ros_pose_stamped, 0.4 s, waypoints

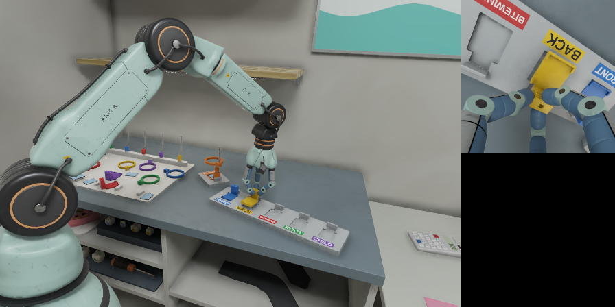R 436 -309 61, 0 7 -100, 27 96 7, 12, tips 0 -14 145, 12 6 146, -12 7 146. Base. Camera -365 -470 487, 89 28 -35, 31 -95 4
pose: {position: {x: 0.4364, y: -0.3094, z: 0.0606}, orientation: {x: -0.137, y: -0.990, z: -0.036, w: 0.004}}
gripper: {position: 0.0116}
thumb: {thumb_x: 0.0000, thumb_y: -0.0140, thumb_z: 0.1455}
index: {index_x: 0.0120, index_y: 0.0064, index_z: 0.1463}
middle: {middle_x: -0.0121, middle_y: 0.0068, middle_z: 0.1459}
base: {forward: 0.0000, left: 0.0000, turn_left: 0.000}

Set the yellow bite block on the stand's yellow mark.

pose: {position: {x: 0.4415, y: -0.3119, z: 0.0506}, orientation: {x: -0.142, y: -0.989, z: -0.045, w: 0.007}}
gripper: {position: 0.0000}
thumb: {thumb_x: 0.0000, thumb_y: -0.0065, thumb_z: 0.1418}
index: {index_x: -0.0002, index_y: 0.0012, index_z: 0.1402}
middle: {middle_x: -0.0003, middle_y: 0.0023, middle_z: 0.1399}
base: {forward: -0.0004, left: 0.0001, turn_left: 0.000}
